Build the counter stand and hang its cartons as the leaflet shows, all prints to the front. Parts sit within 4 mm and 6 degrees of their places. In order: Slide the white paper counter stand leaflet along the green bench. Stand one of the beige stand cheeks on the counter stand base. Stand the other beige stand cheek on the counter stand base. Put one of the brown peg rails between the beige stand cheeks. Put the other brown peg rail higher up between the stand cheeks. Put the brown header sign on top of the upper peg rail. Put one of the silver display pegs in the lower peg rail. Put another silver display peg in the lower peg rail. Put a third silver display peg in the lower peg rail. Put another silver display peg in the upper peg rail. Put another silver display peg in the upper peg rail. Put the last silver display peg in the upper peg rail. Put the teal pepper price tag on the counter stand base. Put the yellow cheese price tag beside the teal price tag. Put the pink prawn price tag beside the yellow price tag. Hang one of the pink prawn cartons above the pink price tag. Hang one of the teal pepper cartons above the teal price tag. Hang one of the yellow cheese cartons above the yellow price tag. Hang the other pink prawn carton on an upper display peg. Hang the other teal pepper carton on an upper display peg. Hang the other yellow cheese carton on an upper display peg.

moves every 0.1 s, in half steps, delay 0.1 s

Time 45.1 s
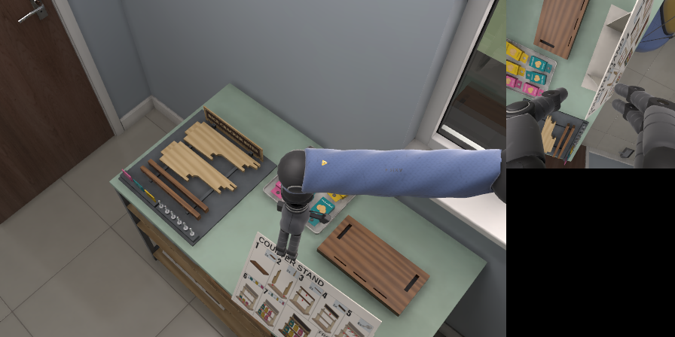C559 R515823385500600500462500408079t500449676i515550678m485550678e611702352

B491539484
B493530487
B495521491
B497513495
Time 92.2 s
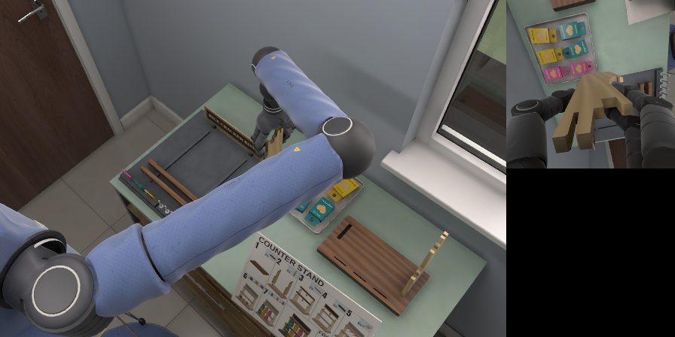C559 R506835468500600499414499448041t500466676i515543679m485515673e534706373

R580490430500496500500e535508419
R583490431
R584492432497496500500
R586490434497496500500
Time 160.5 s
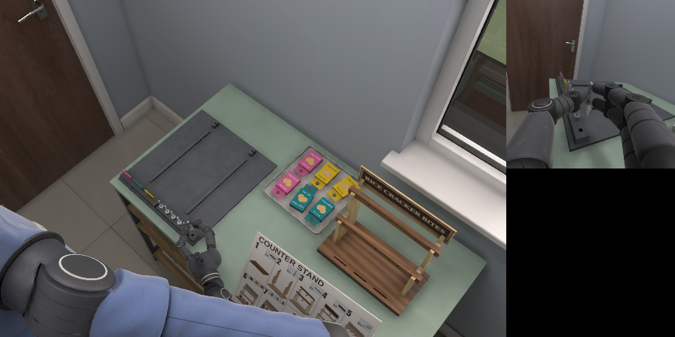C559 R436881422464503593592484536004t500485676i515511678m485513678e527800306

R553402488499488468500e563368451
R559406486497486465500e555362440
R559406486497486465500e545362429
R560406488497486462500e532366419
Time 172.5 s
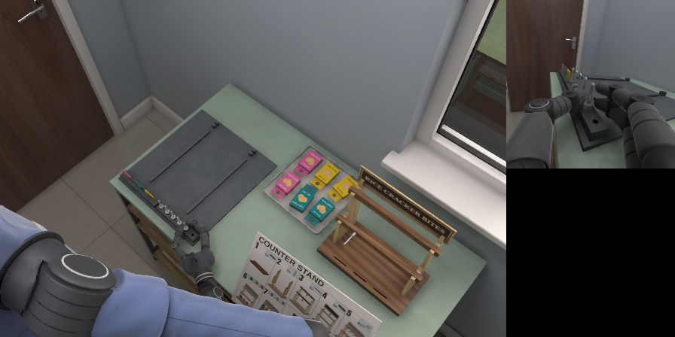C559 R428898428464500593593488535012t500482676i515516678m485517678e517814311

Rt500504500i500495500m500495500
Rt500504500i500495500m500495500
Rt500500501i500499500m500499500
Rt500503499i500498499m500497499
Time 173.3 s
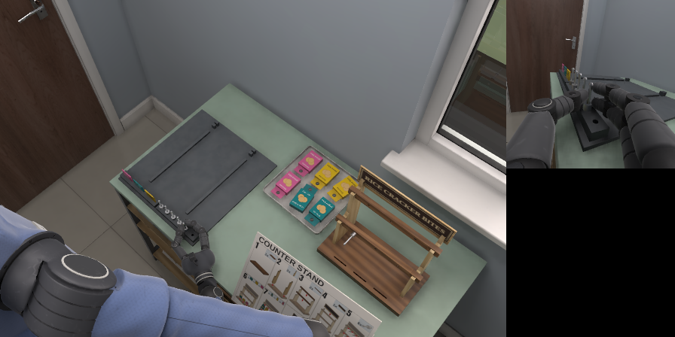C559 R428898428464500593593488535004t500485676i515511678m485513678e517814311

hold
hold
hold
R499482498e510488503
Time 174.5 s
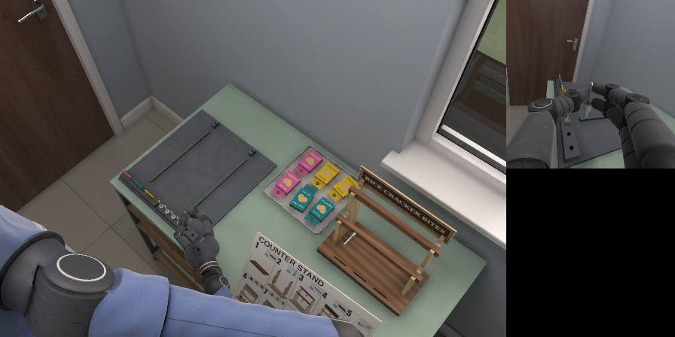C559 R436872425462507592589476538004t500485676i515511678m485512678e531793305

R566410478497486465500e550364430
R566412478497488465500e540366423
R568410477497488465500
R569412479497486465500
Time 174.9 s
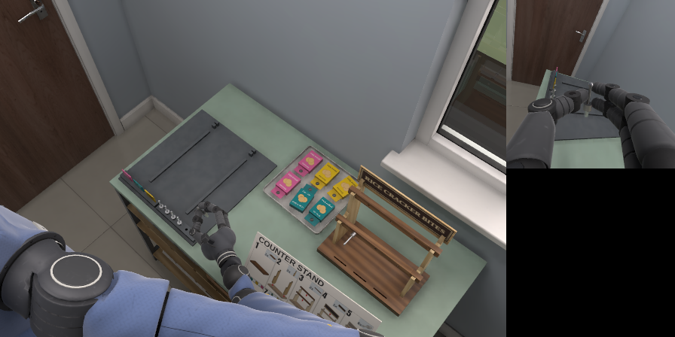C559 R450854420459520589578457546004t500485676i515511678m485512678e542765291

R571414478497486465500
R574418475497486465500e484408380
R578424474497486465500
R584432472497484465500
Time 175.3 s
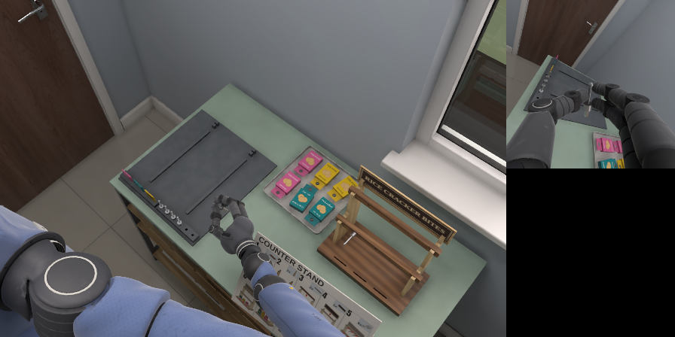C559 R465837415458533584560440553004t500485676i515511678m485512678e541743269

R587438473497482465500
R594450473495482466500
R599460472495482466500
R600472471495480466500
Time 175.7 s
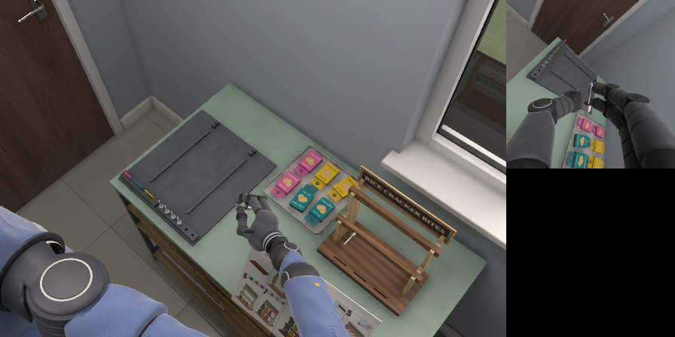C559 R484826408458546578537430561004t500485676i515511678m485512678e535731250

R603482468496478468500
R605494467495478469500
R605504467495478469500
R602514469496476471500
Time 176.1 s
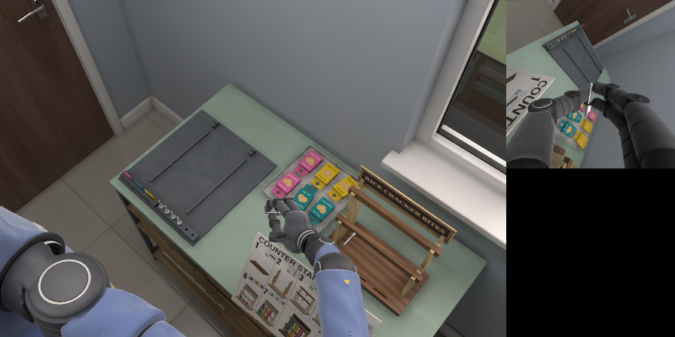C559 R506823401458558570511426567004t500485676i515511678m485512678e531727241

R602522469494474472500
R600532471494474472500
R596540471495474474500
R593546471495474474500
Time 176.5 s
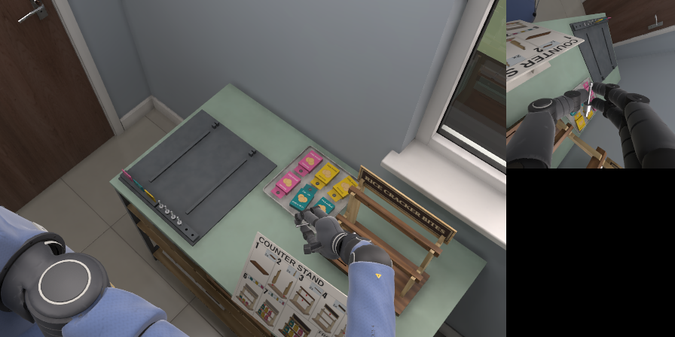C559 R527829394459568561484429568004t500485676i515511678m485512678e532726243

R590552471494474475500
R587556473494472475500
R584560475494472475500e526508555
R584562475494472475500e525508561
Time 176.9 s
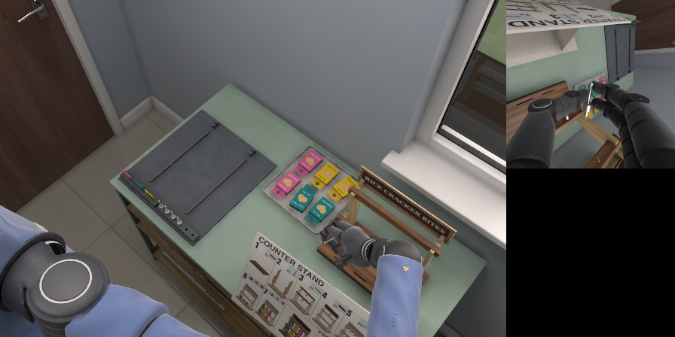C559 R545841387460576551459436565004t500485676i515511678m485512678e536728250

R587564476494472475500e526510565
R579566476495474476500e525508564
R569564482495478479500e522510563
R556558491495484484500e520516560
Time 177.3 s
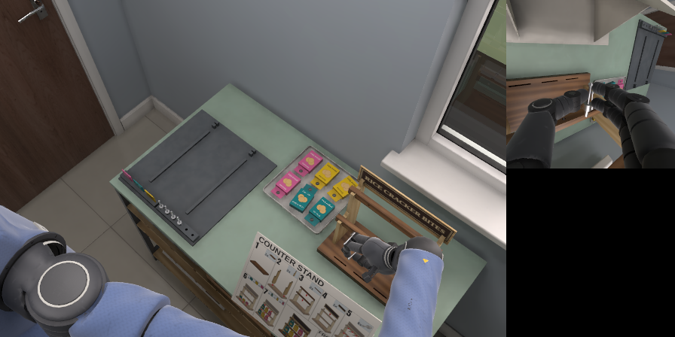C559 R562855382464584541438445556004t500485676i515511678m485512678e540730262

R540554500496490488500
R526546508
R514534509
R504518505
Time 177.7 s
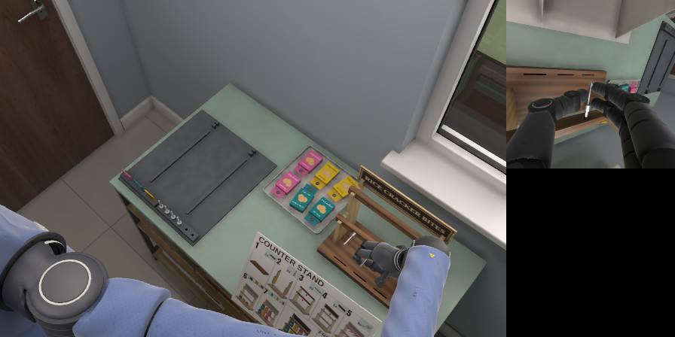C559 R571866382466587537431450553004t500485676i515511678m485512678e543733272

hold
hold
hold
R498496501
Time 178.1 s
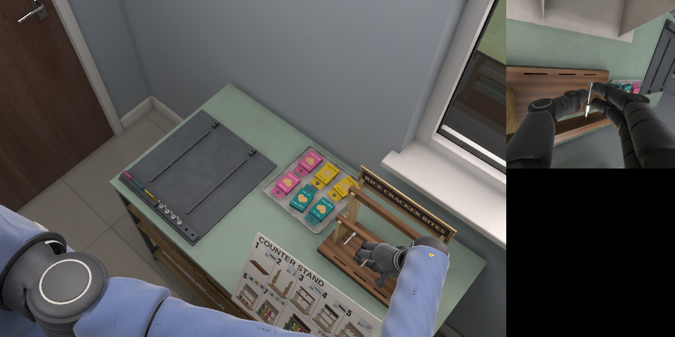C559 R571868382467587537431451553004t500485676i515511678m485512678e544734273

R501494504498498501500
R502492506
R503494508
R506496505
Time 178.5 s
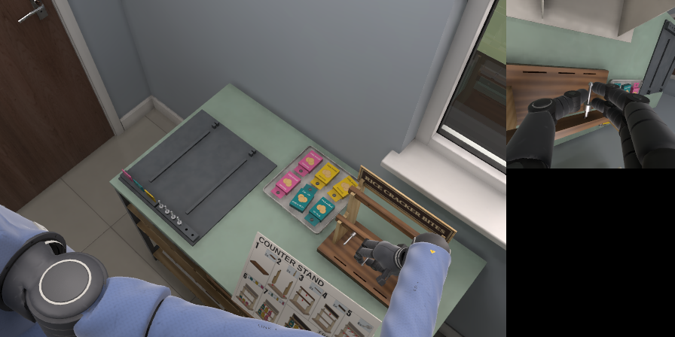C559 R572867384466587536431451553004t500485676i515511678m485512678e544734275

R505496506
R505496506
R504496509
R504496509
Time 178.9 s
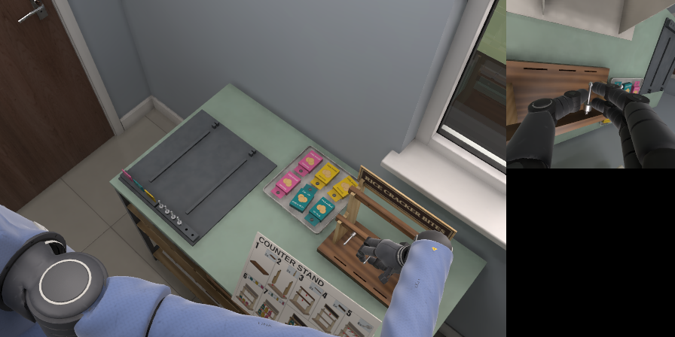C559 R574867385466587536431451553004t500485676i515511678m485512678e545734277

R504496509
R505496506
hold
hold
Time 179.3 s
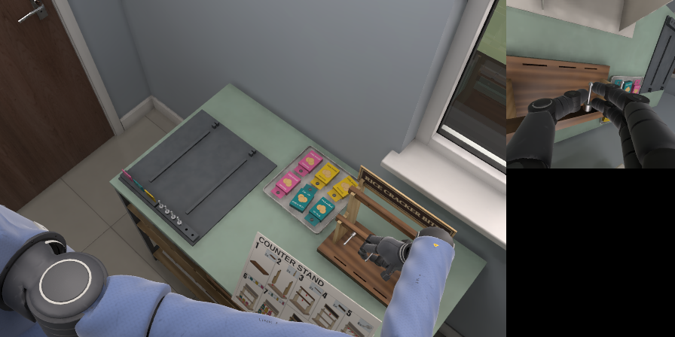C559 R575867387466587536431451553004t500485676i515511678m485512678e545734279

R498496501500500500500
R498496501i500496499
Rt500506498i500497499m500495499
Rt500502499i500499499m500498499
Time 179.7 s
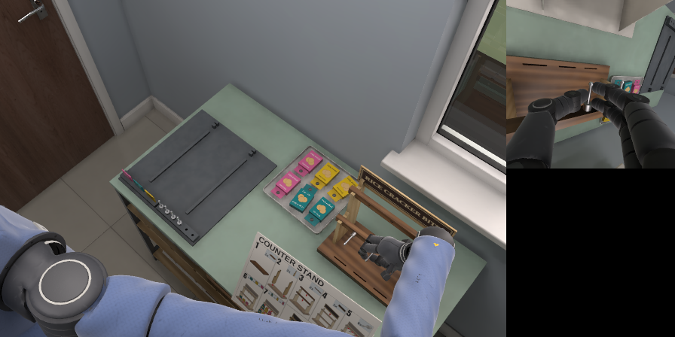C559 R575867387465587536431451553004t500485676i515511678m485513678e545734280

Rt500499500i500501500m500501500
Rt500498500i500502500m500502500
Rt500497500i500503500m500503500
Rt500496500i500504500m500504500
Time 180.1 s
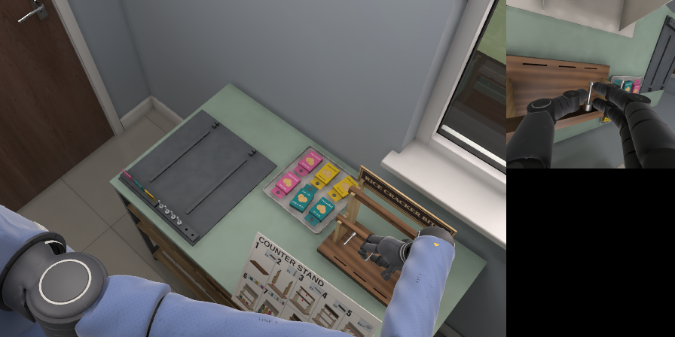C559 R575867387466587536431451553008t500483677i515513678m485515678e545734280

Rt500495500i500507500m500506500
hold
hold
hold
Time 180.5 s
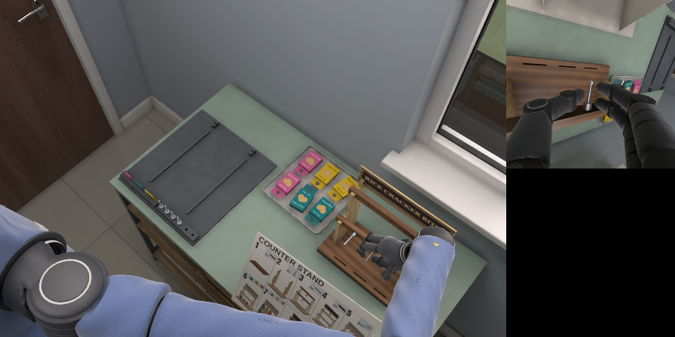C559 R575867387466587536431451553019t500478677i515520678m485520678e545734280

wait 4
R499480488m500499500
R500460473
R488442454498502501500
R469432445501506504500
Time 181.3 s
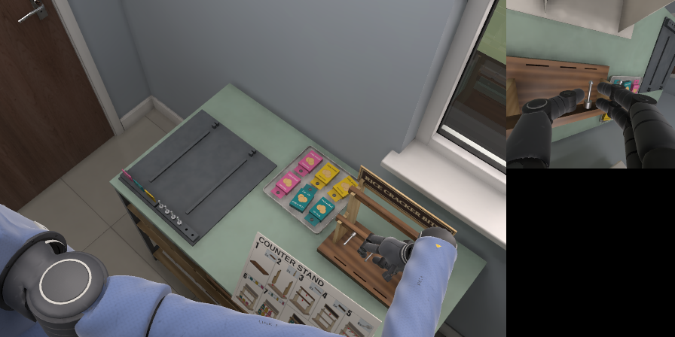C559 R576864384466587536431451553020t500478677i515520678m485520678e545733276

R441432467501514512500
R416438498503522518500
R404444521504526522500t500501500
R400448527505528524500
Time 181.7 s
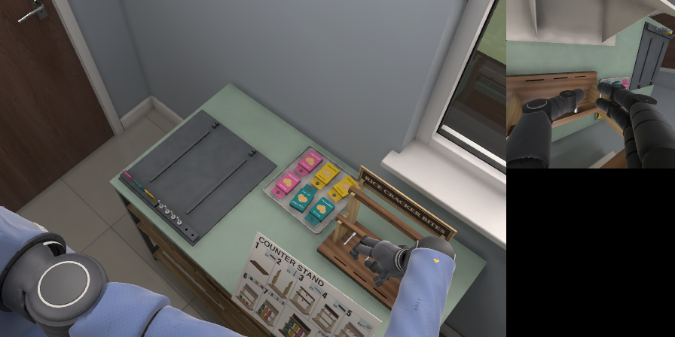C559 R565851378464584540440446559020t500478677i515520678m485520678e540729260

R399450528506528525500
R397450526506528525500
R397454526506528528500
R394458529506528528500
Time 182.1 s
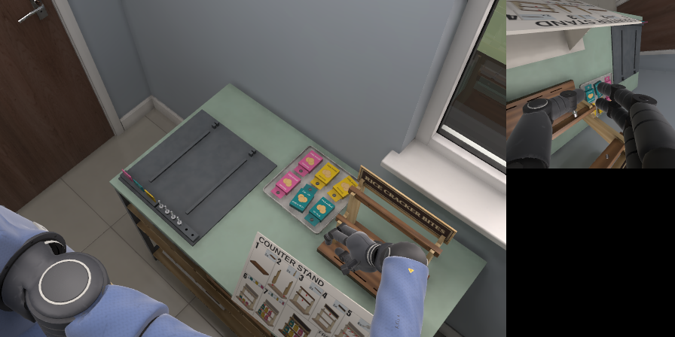C559 R544840385461577551462436567019t500479676i515520678m485520678e535728249

R393464530506526528500
R391468531506526528500
R391478531506526528500
R390484529506526528500
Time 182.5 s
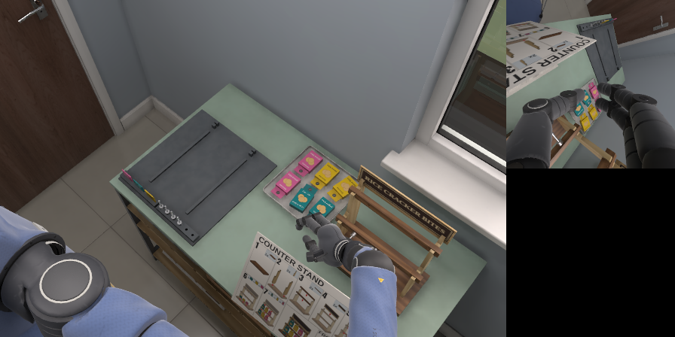C559 R523832391458567561489429570019t500479676i515520678m485520678e531727242

R388490531505524531500
R388494531505524531500
R388506531505522534500
R388516531505522534500
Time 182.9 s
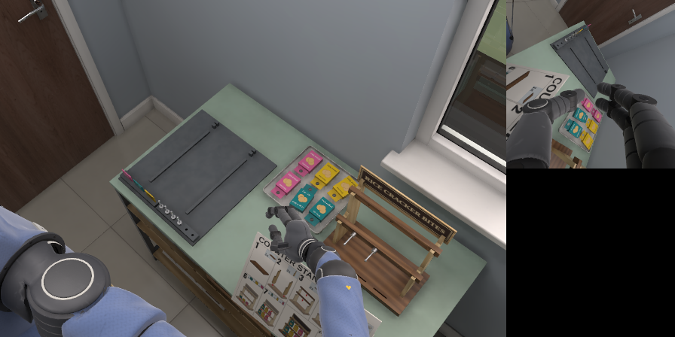C559 R500830399457556571516428567019t500479676i515520678m485520678e531727242

R393528530505520534500
R396540527505520534500e529536563
R399552525505518536500e534544582
R400560527506518538500e534560599
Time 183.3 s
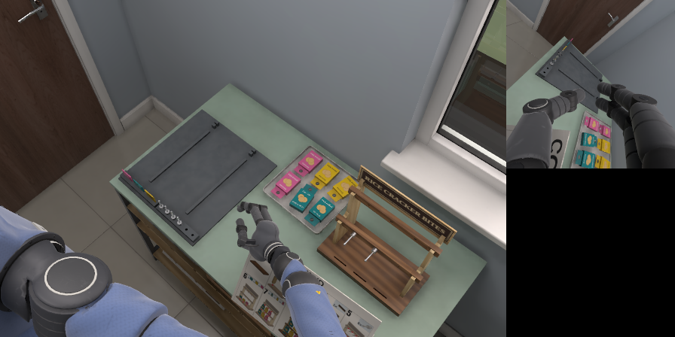C559 R479835405456544578542433561019t500479676i515520678m485520678e535733251

R406574525505516536500e529578606
R414578521505514536500e517594604
R415582520505514536500e508608601
R419586518503514535500e494620596
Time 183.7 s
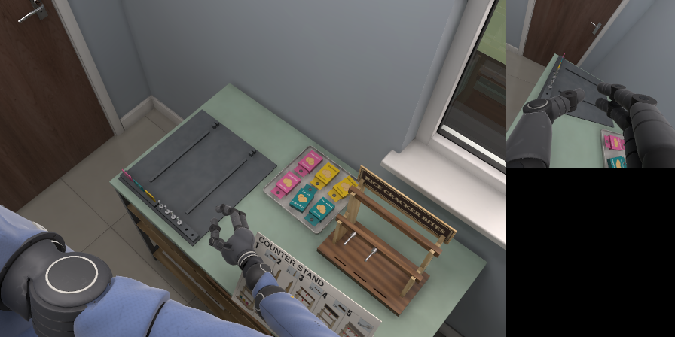C559 R460849412455529584565445553019t500479676i515520678m485520678e542748272

R421588518503514535500e479630590
R421590518503512535500e466636582
R421590518503512535500e452640570
R421588518503512535500e441642561
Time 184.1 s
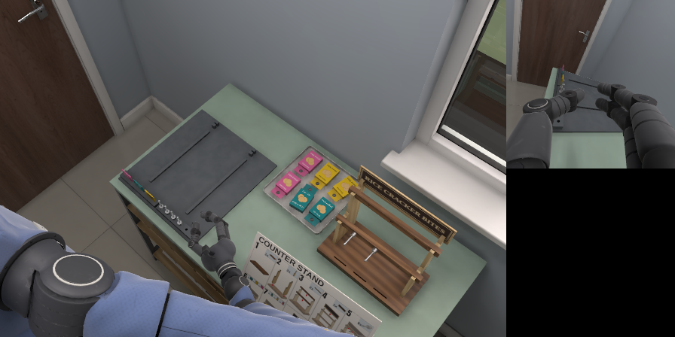C559 R445867416457516589581463546019t500479676i515520678m485520678e539774292

R425586520504512532500e432636553
R429584522503512528500e426626545
R443578524503510520500e432604536
R459570525501506512500e443580530
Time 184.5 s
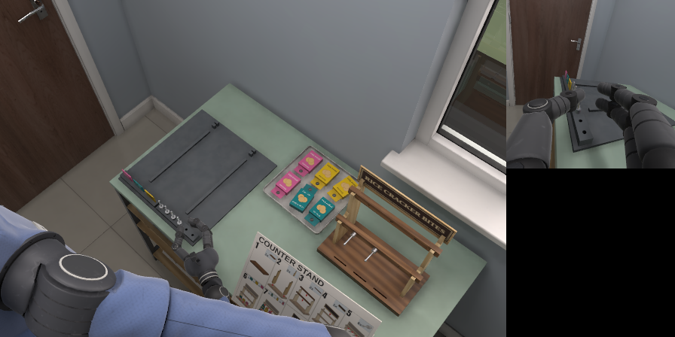C559 R430884421461503592590482539019t500479676i515520678m485520678e526801304

R475556523499504506500e459554523
R484540519e473534517
R493522510
R495506504
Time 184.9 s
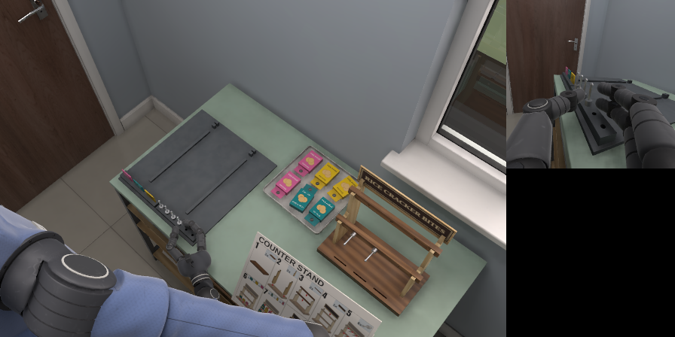C559 R425897426464500593592488536019t500479676i515520678m485520678e517814309

hold
R497498500500500500500
hold
hold
hold
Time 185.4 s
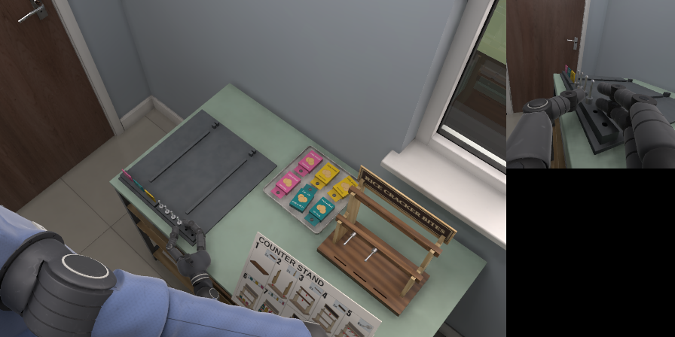C559 R425898427464500593592488536019t500479676i515520678m485520678e516815310

hold
R499498498
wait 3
R492500513
R487502527
R487500532
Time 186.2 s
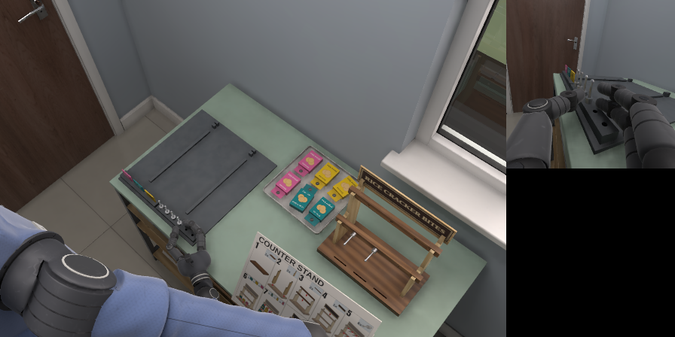C559 R424898427464500593592488536019t500479676i515520678m485520678e516815310

R489500528502502499500
R490498517
hold
R499498498499500498500
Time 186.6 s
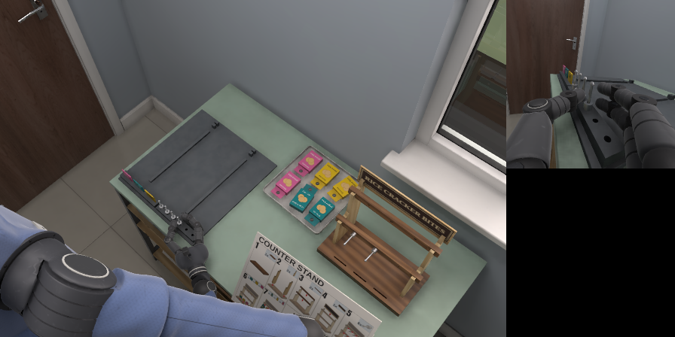C559 R422898433464500593593487535019t500479676i515520678m485520678e513818314

hold
Rt500504500i500496500m500495500
Rt500505500i500495500m500494500
Rt500505500i500495500m500494500
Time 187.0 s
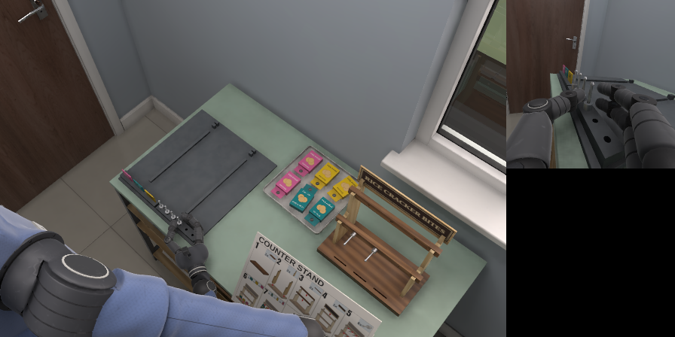C559 R423898433464500593593487535017t500480677i515520678m485519678e514817314

Rt500505500i500495500m500494500
Rt500505500i500495500m500494500
Rt500499500i500495500m500499499
Rt500502499i500499499m500497498
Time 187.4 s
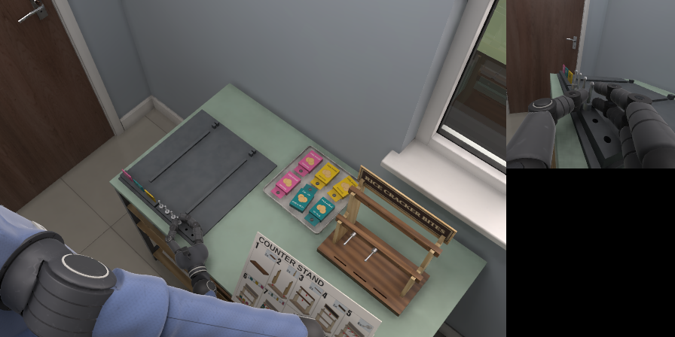C559 R423898433464500593593487535006t500485677i515514678m485513679e514817314

Rt500506497i500498498m500495497
Rt500509496i500497498m500493497
Rt500509496i500495498m500492497
Rt500508497
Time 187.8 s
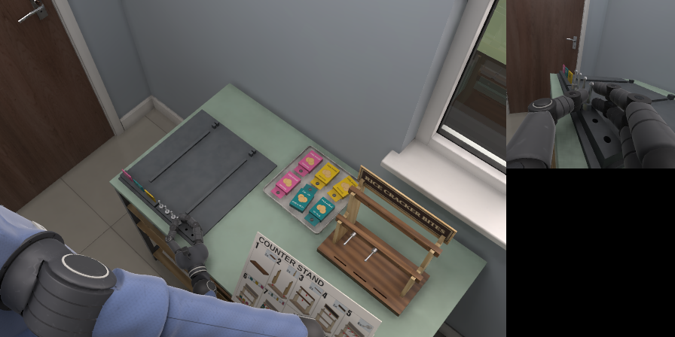C559 R423898433464500593593487535005t500485676i515513678m485513678e514817314

hold
hold
R497482500e510490503
R497464500e517480500
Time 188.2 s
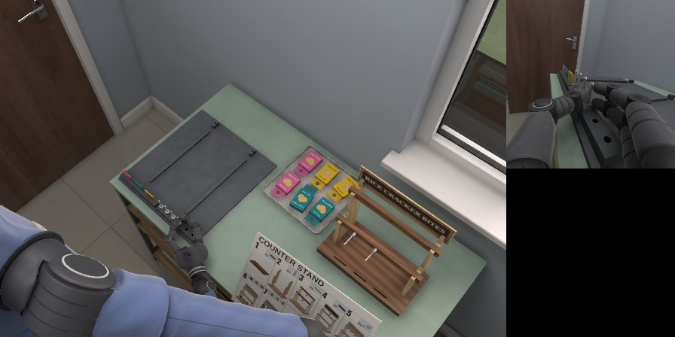C559 R423898433464500593593487535004t500486676i515513678m485513678e514817314

R498446501e525470494
R502434499e533460488
R520418490498496491500e553432481
R541410482496494481500e572400469
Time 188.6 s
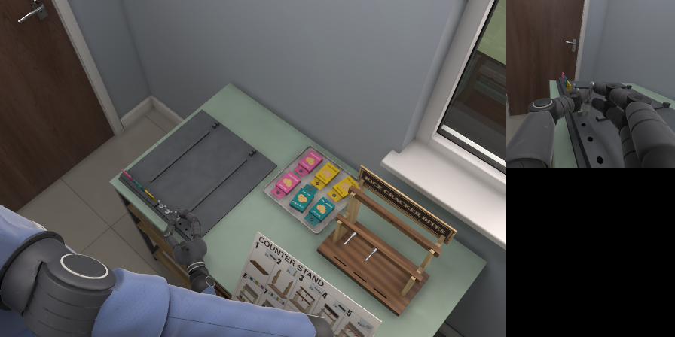C559 R423887433464501593593487536004t500486676i515513678m485512678e518812313

R565416474493490473500e579376456
R576426468492488469500e577364446
R584432465491486464500e567358433
R585434467491486464500e555358427
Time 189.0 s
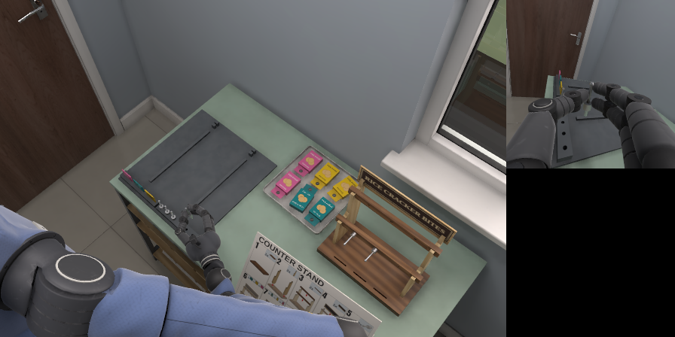C559 R437870427460514591586471542004t500486676i515513678m485512678e534788304

R585434467491486464500e543362421
R584434465490486463500e529368411
R584434465490486463500e517374403
R584434465491486464500e503388400
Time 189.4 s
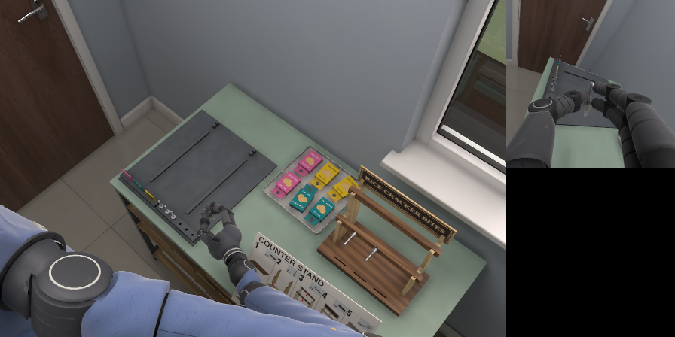C559 R455857420459531586572453552004t500486676i515513678m485512678e543760288

R585434467491486464500e493400396
R585434467488486464500e483412393
R585434467488488464500e475426396
R583436468488488464500
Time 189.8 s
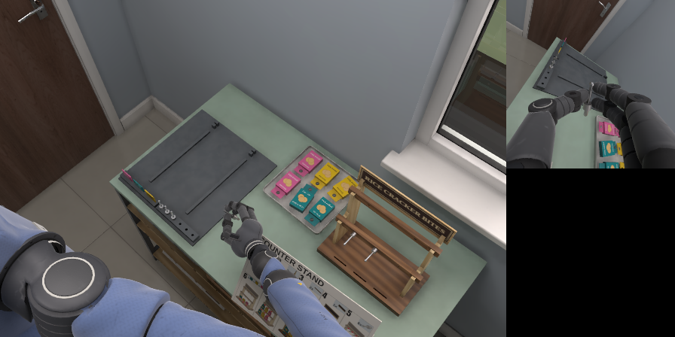C559 R473844412461547579553441561004t500486676i515513678m485512678e541739267

R586438469490486463500
R587442466488484464500
R589446466487484465500
R592450467487484465500
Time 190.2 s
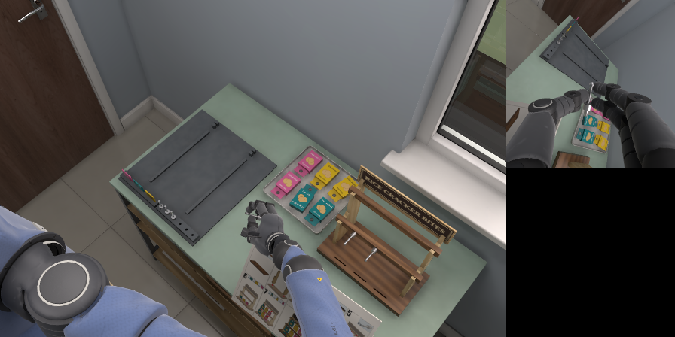C559 R491832404468562572531435570004t500486676i515513678m485512678e535730249

R594458465488482467500
R595464464486480468500
R597472463485478469500
R597476463485478469500
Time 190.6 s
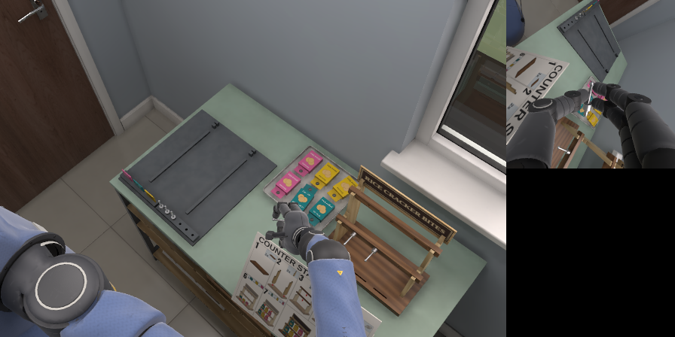C559 R511825396476575562506437578004t500486676i515513678m485512678e530727240

R599486462483476470500
R599494462483474473500
R597502463481474474500
R594510465482474476500
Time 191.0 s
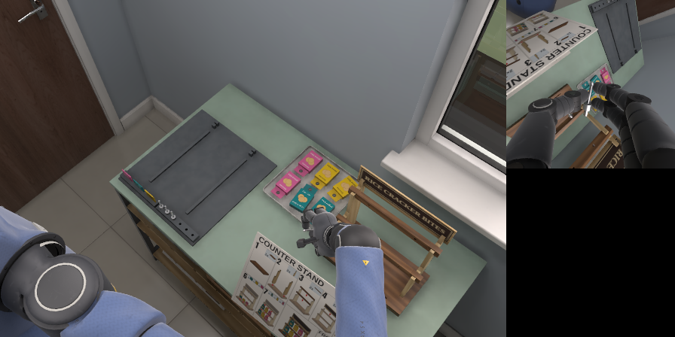C559 R531823387481585549480447583004t500486676i515513678m485512678e530725240

R591520468481474477500
R588528467481474477500
R583538468481472477500t500508497m500493498
R579548469479470478500
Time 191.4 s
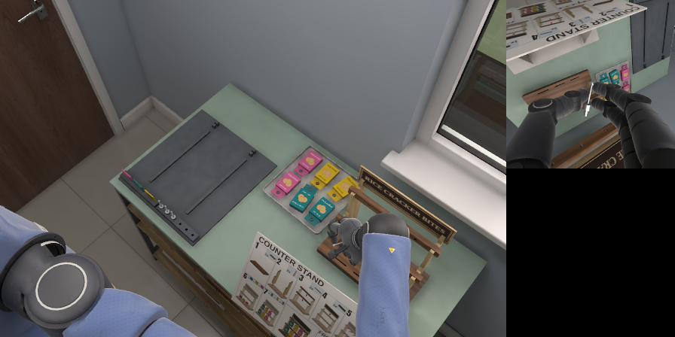C559 R551828379487593535457463582004t500486676i515513678m485512678e534725246

R575558470479472481500
R571564472479472481500
R570572473479470481500
R567576473479470481500
